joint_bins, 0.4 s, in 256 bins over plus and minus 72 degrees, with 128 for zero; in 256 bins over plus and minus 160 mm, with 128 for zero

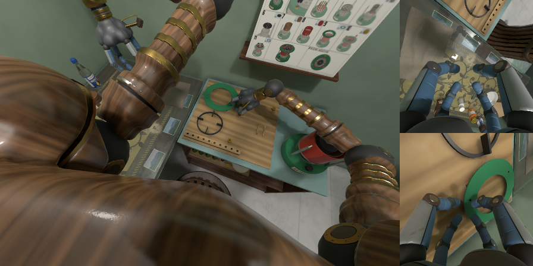R joints 42 62 -96 102 64 -62 40, 695 -8 831, 20 43 -88, 90 27 34, 43, tips 0 -33 178, 29 0 177, 0 29 177, -29 0 177. L joints -16 103 88 113 -111 -101 -18, 477 503 1125, -13 -25 -96, -17 -95 27, 50, tips 0 35 179, 35 0 178, 0 -35 178, -35 0 178. Torso joints 335. Base. Camera 95 23 1557, 39 16 -91, 37 -93 0

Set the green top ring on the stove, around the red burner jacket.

125 126 128 125 126 130 130 65 128 128 128 128 128 128 128 128 128 128 128 128 113 135 137 126 128 132 129 66 128 128 128 128 128 128 128 128 128 128 128 128 128 128 128 128
